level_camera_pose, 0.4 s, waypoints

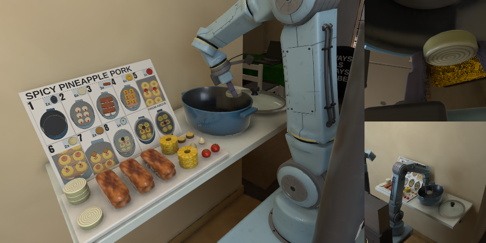R 147 295 748, 42 91 -2, 4 1 100, 52. Camera 432, -5 46 89, 99 11 0
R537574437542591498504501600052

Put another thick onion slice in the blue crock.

R538574438542591498504500600049
